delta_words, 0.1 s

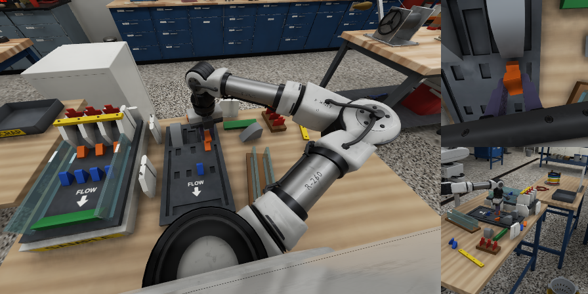R -52 415 387, 0 100 1, 95 0 33, 23. Base. Head -10 52. Camera 508, 0 78 62, 100 0 0

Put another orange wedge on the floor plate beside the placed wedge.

R left 47 down 11 near 10 tipnear 1 cw 6 tipleft 1 close 23 B500500500
